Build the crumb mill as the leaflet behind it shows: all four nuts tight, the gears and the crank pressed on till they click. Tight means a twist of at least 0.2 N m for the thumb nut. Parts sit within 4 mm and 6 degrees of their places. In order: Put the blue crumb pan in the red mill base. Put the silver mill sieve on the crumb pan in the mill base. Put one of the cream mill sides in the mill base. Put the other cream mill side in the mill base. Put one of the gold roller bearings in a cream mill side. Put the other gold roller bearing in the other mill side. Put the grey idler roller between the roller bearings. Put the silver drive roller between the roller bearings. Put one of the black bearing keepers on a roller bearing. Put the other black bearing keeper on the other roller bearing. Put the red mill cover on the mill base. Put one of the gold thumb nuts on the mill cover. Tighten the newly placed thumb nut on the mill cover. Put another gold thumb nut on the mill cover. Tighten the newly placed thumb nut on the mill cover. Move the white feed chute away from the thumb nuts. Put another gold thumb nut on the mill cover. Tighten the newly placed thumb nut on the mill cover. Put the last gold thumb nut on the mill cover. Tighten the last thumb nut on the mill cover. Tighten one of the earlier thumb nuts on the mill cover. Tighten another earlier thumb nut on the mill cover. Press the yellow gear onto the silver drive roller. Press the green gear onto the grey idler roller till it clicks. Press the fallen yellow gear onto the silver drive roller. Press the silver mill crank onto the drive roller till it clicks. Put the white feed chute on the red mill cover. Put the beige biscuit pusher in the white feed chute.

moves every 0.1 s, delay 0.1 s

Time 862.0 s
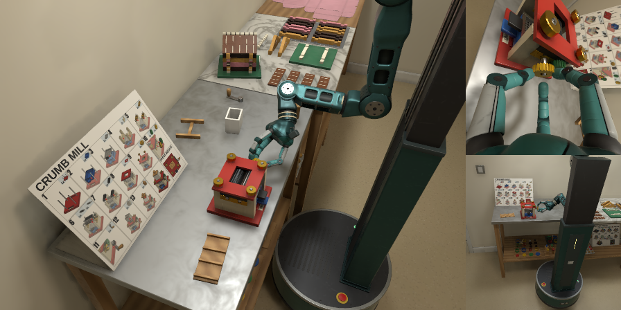C543 R521688444434548442425469559025t500474652i523513652m492505646e609649471

R499500497i488488494
R499500497i488488494
R499500496i488488494
Ri488488494
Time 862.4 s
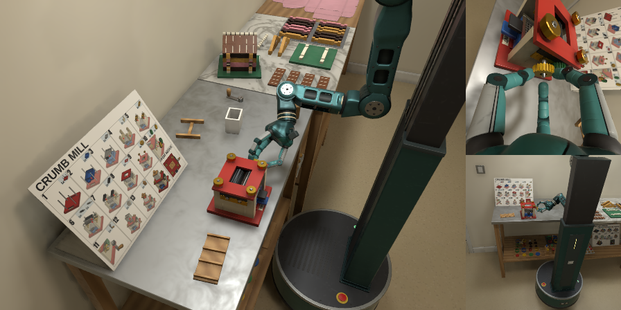C543 R520688443434548441425469559025t500474652i523513652m492505646e608649471

Ri488488494
Ri488488494
Ri488488494
Ri488488494
Ri488488494
Ri488488494
Ri488488494
R500500500500500501500i488488494
R500500499501500505500i488488494
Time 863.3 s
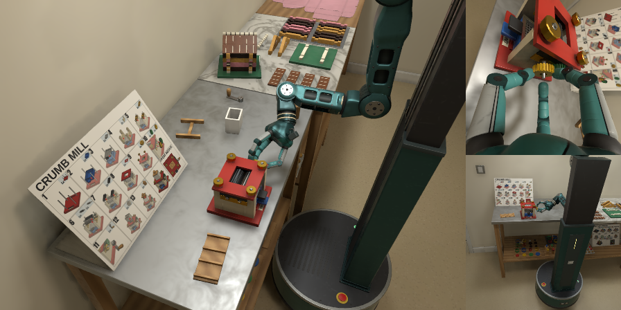C543 R520688443434547441425469559025t500474652i523513652m492505646e609649471

R499500498503500508500i488488494
R499500498504500510500i489488494
R499500498504500510500i489488494
R499499497502500506500i489488494
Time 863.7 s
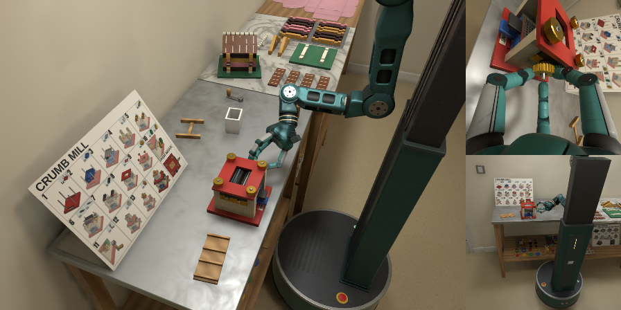C543 R520687442429541443430458557025t500474652i523513652m492505646e612648470

R499500496501500502500t499511496i489488494
R499500497t499511496i489488494
Ri489488494
Ri489488494
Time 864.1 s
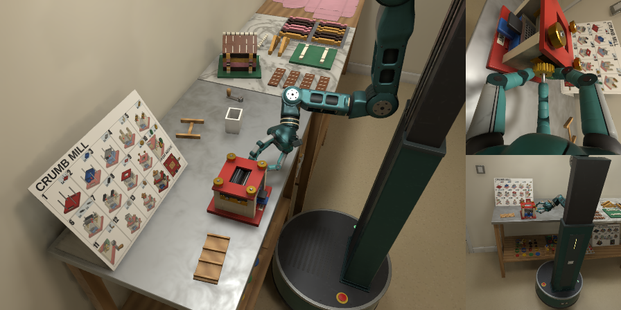C543 R519687441428540444431454556025t500474652i523513652m492505646e613648471

Ri489487494
Ri489487494
Ri489487494
Rt499514494i486486492m501499499
R499500499t499521490i477481485m510494493
R499500497t499524488i474480483m513493491
R499500496i474479482m510494493
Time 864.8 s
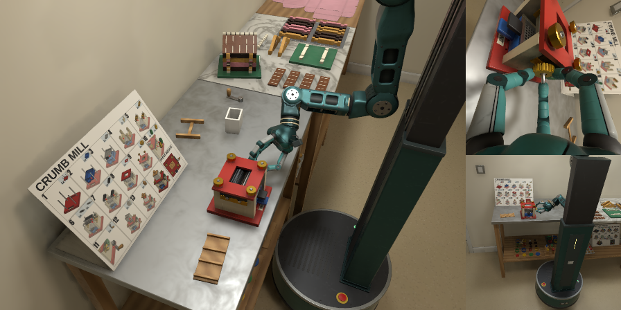C543 R519687440428540444431454556022t500474652i522513651m495503644e613648471

R498500496i474479483m507496495
R498499495t499523489i474479483
R497499494t499523489i474479483
R497500494t499523489i474479483
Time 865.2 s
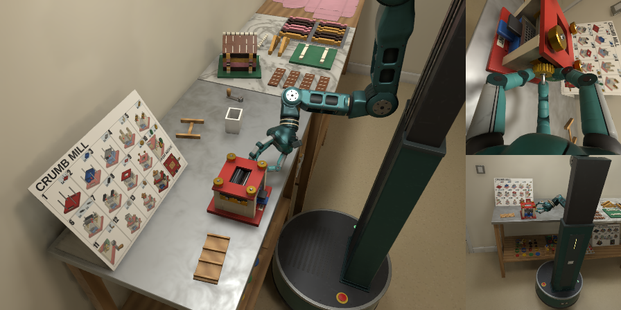C543 R519687439428540444431455556021t500475652i522513651m495503644e613648471

Ri475479483
Ri475479484
Ri475479484
Ri475479484
Ri475479484
Rt499522490i476479485m506496496
R498500497t499520490i478480486m504497497
R499500499t499519491i480481487m503498498
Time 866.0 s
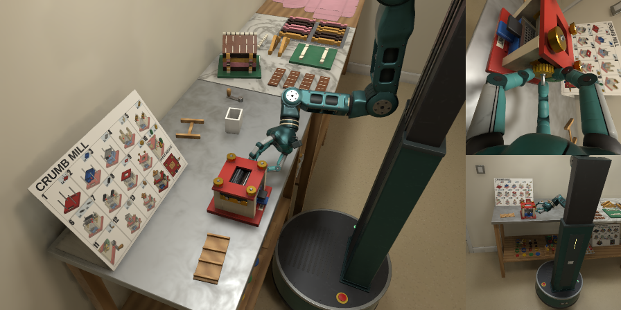C543 R519687439428540443431455557021t500475652i522513651m495503644e613648471

R500500501t499518492i481481488m502498498
R501500502i482482489m502498499
R501500504i483482490m501498499
R502500506t500517493i483482490
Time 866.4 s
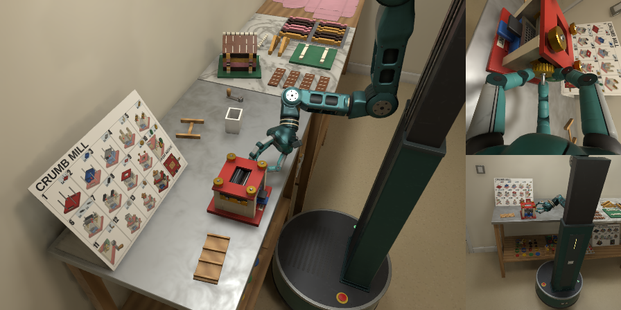C543 R519687440428540443431454556022t500474652i522513651m495503644e613648471

Ri483482490
Ri483482489
Ri483481489m501498499
Ri483482490m501498499
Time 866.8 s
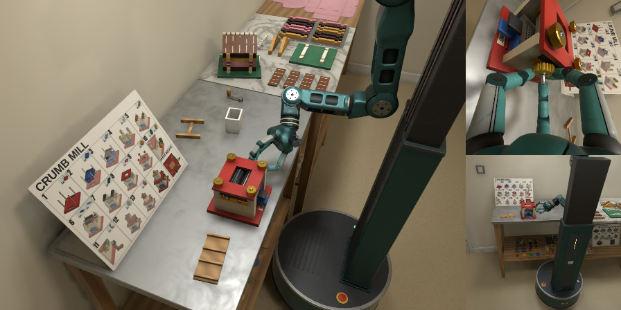C543 R519687441428540444431454556022t500474652i522513652m494503645e613648470

Ri484482490m501498499
Ri484481489m501498498
Rt500516494i485482490m500499499
Rt500514494i486483491m499500500
Rt500513495i488484492m498500501
R501500502i489484493m498501501
R501500503t500512495i489485493
Ri490485493
Rt500513495i490485494m499501501
Ri490485494
Ri490485494
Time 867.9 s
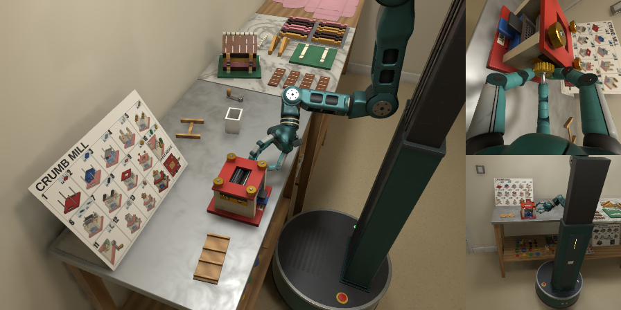C543 R519687441428540444431454556025t500474652i523513652m492505646e613648470

Ri490485493
Ri490485493
Ri490485494
R500500501i490485494
R499500499i490485494
R499500499t500512495i490485494
Rt500511496i490485494
Ri490485494
